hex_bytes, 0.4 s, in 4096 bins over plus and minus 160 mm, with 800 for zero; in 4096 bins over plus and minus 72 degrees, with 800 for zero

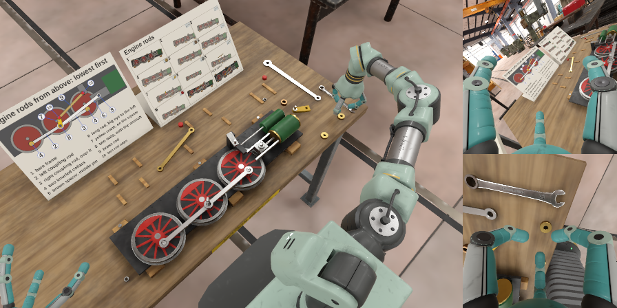R 390 1017 852, -2 100 2, 41 2 -91, 40, tips 0 -28 133, 25 14 132, -24 14 133. L -388 755 212, 7 7 100, 100 2 -7, 142, tips 0 82 147, 71 -41 147, -71 -41 147. Base. Camera 1071, 0 84 54, 100 0 0

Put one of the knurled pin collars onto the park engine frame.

81F81F8587F67FC7FEB8B800800800800800800800800800800800800800800800000800800800800800800800800800800800800
